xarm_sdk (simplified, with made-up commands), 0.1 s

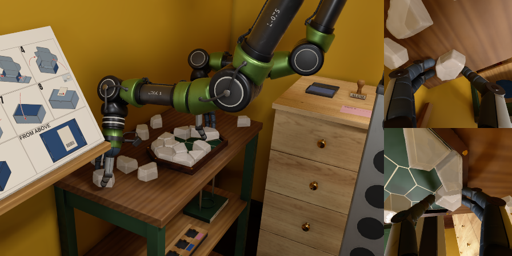R 451 -97 37, -21 -14 -97, 16 -98 11, 48, tips 0 -33 145, 12 32 147, -12 32 147. L 567 306 32, 26 4 -97, -70 69 -16, 49, tips 0 34 146, 12 -33 146, -12 -33 146. Base. Camera -119 1072 641, 43 -80 -42, -87 -49 4
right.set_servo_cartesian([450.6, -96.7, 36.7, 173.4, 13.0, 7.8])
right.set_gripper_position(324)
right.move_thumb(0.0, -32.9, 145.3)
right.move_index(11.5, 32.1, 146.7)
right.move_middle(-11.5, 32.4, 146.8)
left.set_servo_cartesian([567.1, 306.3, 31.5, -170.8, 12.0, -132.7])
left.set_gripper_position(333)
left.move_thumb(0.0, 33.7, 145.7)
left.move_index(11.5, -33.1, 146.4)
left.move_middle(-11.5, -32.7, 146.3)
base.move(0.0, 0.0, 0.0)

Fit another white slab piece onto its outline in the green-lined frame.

right.set_servo_cartesian([450.2, -98.8, 37.1, 173.4, 13.0, 7.8])
right.set_gripper_position(333)
right.move_thumb(0.0, -34.4, 145.3)
right.move_index(11.5, 33.6, 146.7)
right.move_middle(-11.5, 33.9, 146.8)
left.set_servo_cartesian([567.0, 306.7, 30.7, -170.7, 11.8, -132.7])
left.set_gripper_position(278)
left.move_thumb(0.0, 28.6, 145.7)
left.move_index(11.5, -28.2, 146.3)
left.move_middle(-11.5, -27.8, 146.3)
base.move(0.2, 0.0, 0.0)
